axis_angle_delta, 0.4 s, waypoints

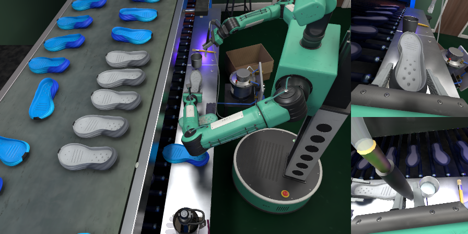R 602 -286 901, 72 29 -63, 39 -92 2, 15. L 591 -47 745, 22 -89 -40, -97 -24 -1, 73. Base. Camera 151 981 1920, 32 -53 -78, -92 -38 -11

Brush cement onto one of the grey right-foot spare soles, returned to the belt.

right position: 0.0 0.0 0.0; rotation: -0.99 -0.16 0.06 0.1; gripper: 0.0
left position: 0.1 0.1 -2.4; rotation: 0.38 -0.10 0.92 0.5; gripper: 9.2
base: 0.0 0.0 0.0
